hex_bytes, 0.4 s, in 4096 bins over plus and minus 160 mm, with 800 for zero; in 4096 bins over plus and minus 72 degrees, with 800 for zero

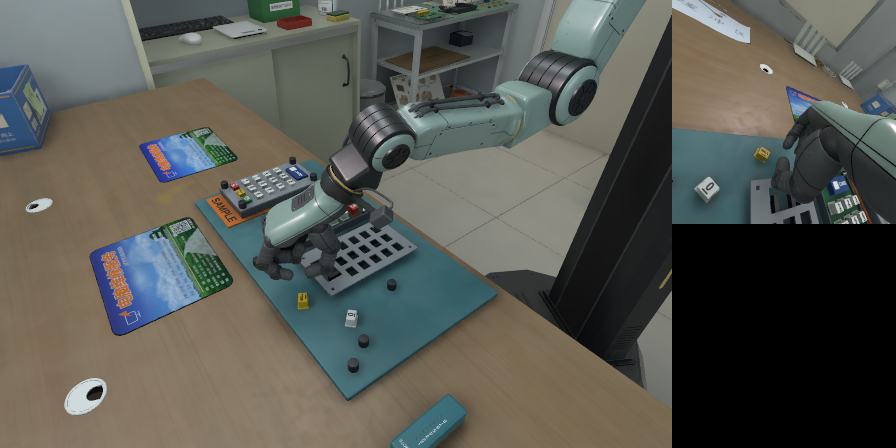R -70 478 468, -1 100 0, -100 -1 -7, 6, tips 22 38 129, 24 74 131, 8 52 90, -13 48 80. Base. Camera 522, -2 62 78, 100 2 0

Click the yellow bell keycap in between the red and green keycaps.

9017ED8F58137FB856F1F800800800800800800800800800800800800800800800
